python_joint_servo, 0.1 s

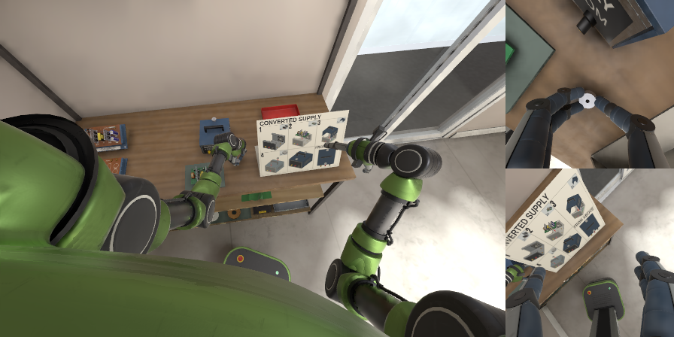R joints 4 5 132 45 -99 112, 522 -162 1239, 42 6 -91, -18 -97 -14, 126, tips 0 -75 146, 12 74 147, -12 74 147. L joints 9 13 65 26 -49 135, 570 269 881, -7 2 -100, 91 -40 -7, 13, tips 0 15 144, 12 -16 146, -12 -15 145. Torso joints 838. Base. Camera 94 21 1824, 43 15 -89, 33 -94 0
right.servo_j([0.068, 0.085, 2.296, 0.785, -1.735, 1.963])
right.gripper.move(0.126)
right.move_thumb(0.000, -0.075, 0.146)
right.move_index(0.012, 0.074, 0.147)
right.move_middle(-0.012, 0.074, 0.147)
left.servo_j([0.161, 0.219, 1.130, 0.446, -0.852, 2.354])
left.gripper.move(0.013)
left.move_thumb(0.000, 0.015, 0.144)
left.move_index(0.012, -0.016, 0.146)
left.move_middle(-0.012, -0.015, 0.145)
torso.move(0.838)
base.move(0.000, 0.000, 0.000)

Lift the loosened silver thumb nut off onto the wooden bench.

left.servo_j([0.161, 0.222, 1.113, 0.453, -0.837, 2.346])
left.gripper.move(0.000)
left.move_thumb(0.000, -0.003, 0.136)
left.move_index(0.012, -0.001, 0.139)
left.move_middle(-0.012, -0.003, 0.141)
